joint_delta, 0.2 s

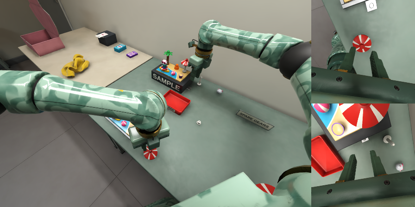R joints 98 52 -91 72 122 -102 33, 590 -393 98, 1 2 -100, 32 -95 -2, 32. L joints 106 -1 -105 108 115 -88 136, 339 -66 70, -1 0 -100, 1 -100 0, 34. Torso joints 246. Base. Head -20 50. Camera 178 -27 496, 60 -22 -77, -34 -94 0

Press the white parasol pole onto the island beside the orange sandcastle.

R488483519398493494406500 L500501500501499500500500 B500500500
